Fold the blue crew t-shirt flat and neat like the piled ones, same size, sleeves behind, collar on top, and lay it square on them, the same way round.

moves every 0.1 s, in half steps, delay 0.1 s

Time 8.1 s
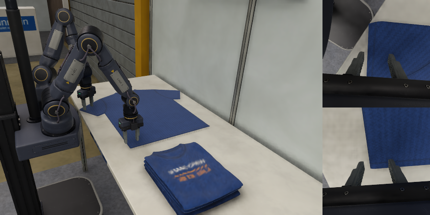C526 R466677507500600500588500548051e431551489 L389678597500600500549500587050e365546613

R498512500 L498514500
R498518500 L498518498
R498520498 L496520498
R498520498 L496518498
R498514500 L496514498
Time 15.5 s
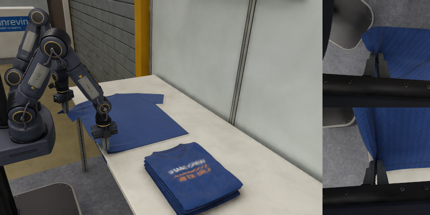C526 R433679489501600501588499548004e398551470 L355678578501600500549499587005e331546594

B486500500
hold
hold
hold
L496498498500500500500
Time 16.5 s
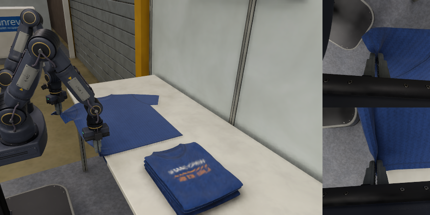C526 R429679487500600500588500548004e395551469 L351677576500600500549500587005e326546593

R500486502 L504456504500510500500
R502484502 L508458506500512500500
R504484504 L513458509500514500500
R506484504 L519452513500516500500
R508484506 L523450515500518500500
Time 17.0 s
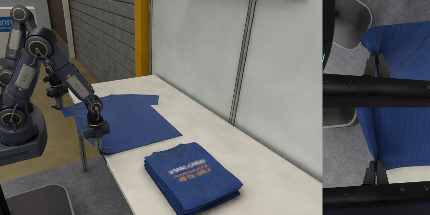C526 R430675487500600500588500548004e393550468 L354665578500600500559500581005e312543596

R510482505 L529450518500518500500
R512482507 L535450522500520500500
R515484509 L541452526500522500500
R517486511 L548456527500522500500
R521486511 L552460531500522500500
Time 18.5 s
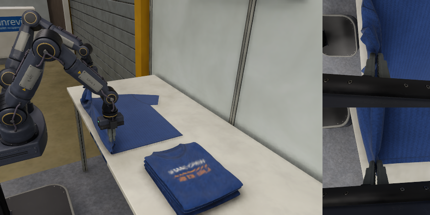C526 R445669496500600500587500548004e397553472 L395647602500600500592500540005e325551604

R512502507 L533510522500512500500
R510502505 L527510519500510500500
R504500504 L515506509
hold
R498498500 L498498500
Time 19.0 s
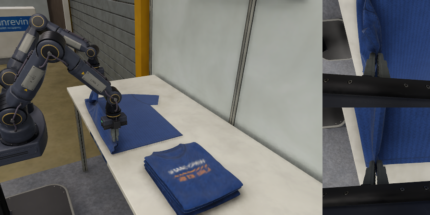C526 R448670497500600500587500548004e399554473 L401649606500600500594500533005e331554606

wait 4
L498498498
hold
hold
hold
R502500502 L506504504500504500500
R506502504 L516510507500508500500
R510504505 L525516513500508500500
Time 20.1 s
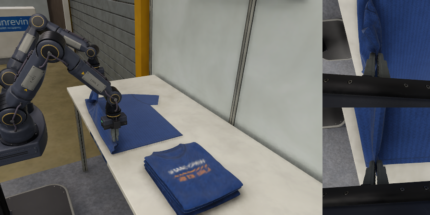C526 R448670497500600500588499548004e400554474 L402649606500600500595500532005e333556607

R510504505 L531520514502510498500
R512506507 L533524516502512498500
R512508507 L535528518500514500500
R514508507 L537532518500514500500
R514508507 L537536516500514498500
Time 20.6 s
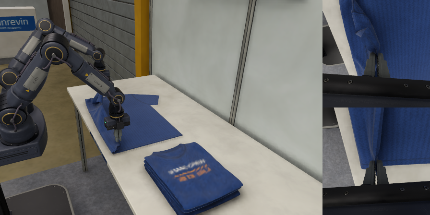C526 R452672499500600500588500548004e403557475 L411656610499600500598501522005e341563609

R512512507 L535538516500516498500
R512512507 L533540516500516500500
R510514505 L531542512502516500500
R510514505 L527544511502516498500
R508512506 L523540511500514498500
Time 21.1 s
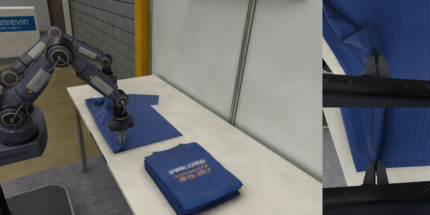C526 R456676501500600500588500548004e406560478 L420667614500600500600500508005e351574612

R506512504 L519540509500512500500
R506512504 L514538505500512500500
R504512502 L510534503500512498500
R502508502 L508528504500510498500
R500506502 L506522504500508500500
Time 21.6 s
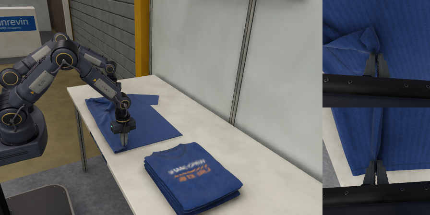C526 R458679502500600500587500548004e409563479 L425677616500600500600500497004e355581613

R500504500 L502512502
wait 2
R498498500
R498498500500500500536 L498498498500500500535
hold
R498500500 L498500500
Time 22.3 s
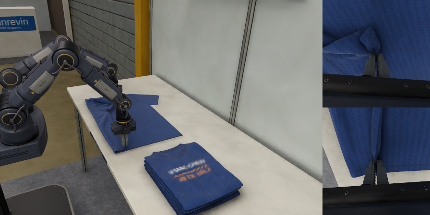C526 R458680502500600500587500548004e409563479 L425679616500600500600500495004e356583613

L498502500
R498500500 L498502500
R498500500 L498502500
R500500500 L500502500
R506500504 L506500504500498500500
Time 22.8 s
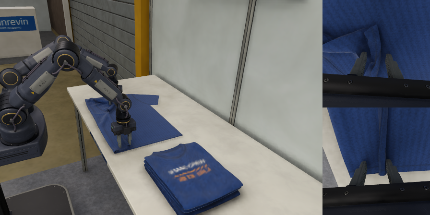C526 R458680502500600500588500548040e410564479 L425680616500600500600500495039e357584613

R515498509 L513500509500494500500
R521498513 L521498515500494500500
R525498515 L523498517500494498500
R527498515 L525498515500492498500
R527498517 L525498517500492500500
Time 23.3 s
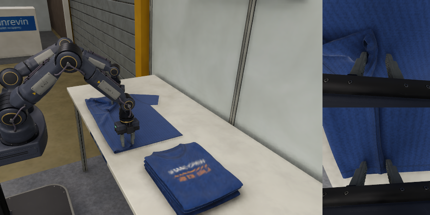C526 R463681505500600500588500548040e412567482 L430680619500600500600500499039e360588613

R527498515 L525498517500492500500
R525498515 L525498517502492500500
R523498513 L521500515502494500500
R519498513 L517498511500494500500
R515492509 L511488509500494498500
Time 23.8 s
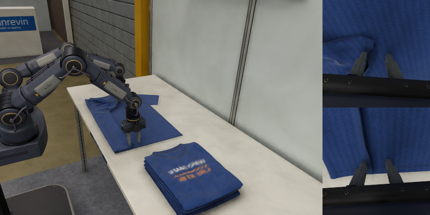C526 R470681509500600500588500548040e415571484 L437680624500600500600500506039e364595610

R508486508 L504476506500494498500
R506478506 L498464506500492500500
R508472508e500500496 L494458506500490500500
R509466512 L492452508500490500500
R509460516 L489444511500490500500
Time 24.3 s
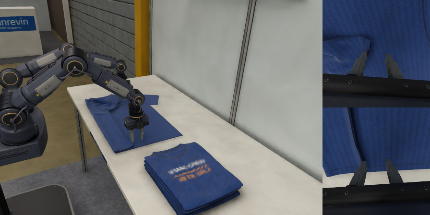C526 R473676511500600500587500548040e415571484 L438673626500600500599500513039e363591610

R507452518 L485438513500488500500
R505444520 L479432515500486500500
R503436524 L471428518500486500500
R501430526 L465422520500486500500
R500422530 L461420522500486500500
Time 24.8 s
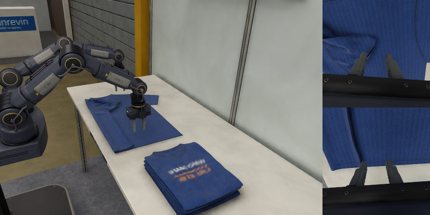C526 R475662516500600500588500548040e411566486 L433656630500600500597500524039e356581611

R498420530 L457420522500488500500
R496418532 L453420523500488500500
R496420530 L451420523500488500500
R496422528 L451426521500490502500
R494424528 L453430523500490500500
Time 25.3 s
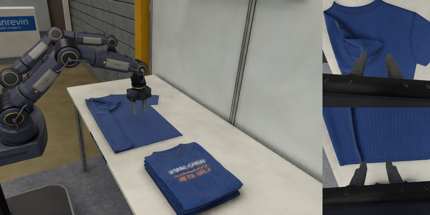C526 R475642524500600500588499548040e407562489 L422635635501600500594499535039e345569612

R493432526 L457440518500492500500
R493442522 L463448516500492500500
R495468512 L478470507
L490486503
hold
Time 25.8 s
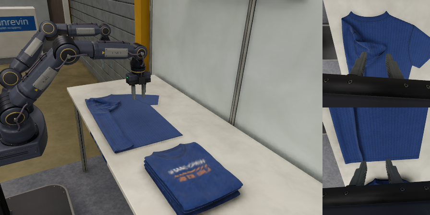C526 R474628530500600500588499548040e405561491 L414623639501600500591499541039e339564612

R500498498
R498498498
hold
B507500500
R498498498 B520500500
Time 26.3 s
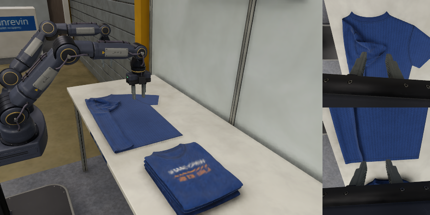C526 R474628530500600500587500548040e406561492 L414623639500600500591499541039e340564612

B535500500
B546500500
B555500500
B557500500
B556500499
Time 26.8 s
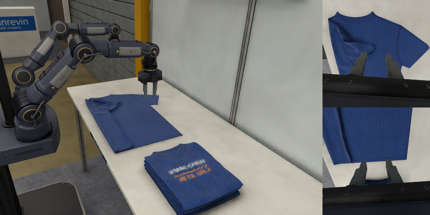C526 R493628540500600500587500548040e427561503 L433623650500600500591500541039e361564624

B550500499
B541500500
L494496496500500500500 B529500500
B515500500
hold
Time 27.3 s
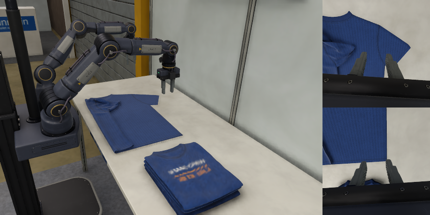C526 R511628550500600500588500548040e442561511 L451623660500600500591500541039e376563632

hold
L500500500
hold
hold
hold
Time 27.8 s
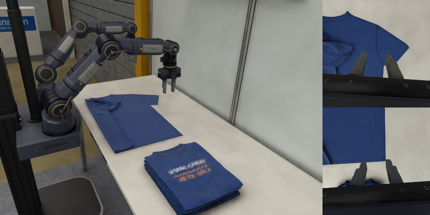C526 R512628550500600500588500548040e443561512 L452623660500600500591500541039e378564633

hold
R502504496 L489508487500492500521
R506510492 L483516475500482500500
R509514487 L478522469500476500500
R509516485 L478522467500474500500
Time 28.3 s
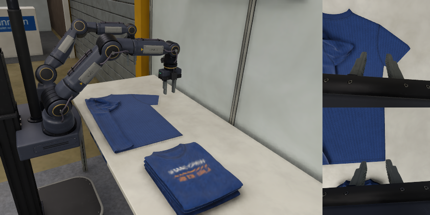C526 R513630550500600500588500548040e444562512 L450626657500600500588500548039e375561632

R511518485 L476526465500472500500
R513522485 L476528465500470500500
R515526483 L474530463500468500500
R513528483 L476532463500468500500
R513530483 L476534463500466500500
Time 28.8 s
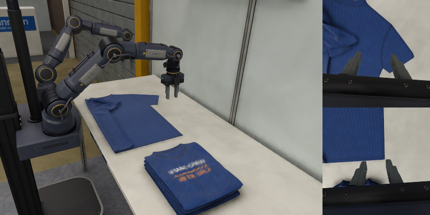C526 R516636546500600500588500548040e447565511 L444633648500600500572500570060e369556629

R513532481 L476536463500464498500
R515536483 L476538463500462498500
R513538483 L476540467500462500500
R513540485 L478542469500462500500
R511542485 L478544469498460500500
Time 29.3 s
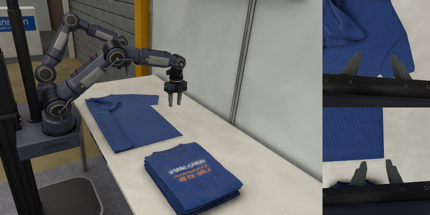C526 R520645542500600500588500548040e451569510 L438644639500600501545499589060e367553626

R511544485 L478544471498460500500
R509544487 L483544475500462500500
R509546489 L485544477500462500500
R507548490 L485544479500462500500
R506544492 L487544483500462500500
